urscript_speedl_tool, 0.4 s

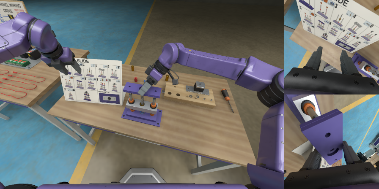R 4 393 361, -57 79 -21, -22 -40 -89, 57. L -331 322 418, -6 94 34, 98 0 18, 51. Base. Head 0 50. Camera 636, 0 77 64, 100 0 0

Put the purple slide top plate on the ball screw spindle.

speedl(in_tool([0.006, -0.007, 0.012, 0.00, 0.00, 0.00]), a=5) # right
rq_move(171) # right
speedl(in_tool([0.000, 0.000, 0.000, 0.00, 0.00, 0.00]), a=5) # left
rq_move(118) # left
set_base([0.000, 0.000, 0.000])
set_head([0.00, 0.00])
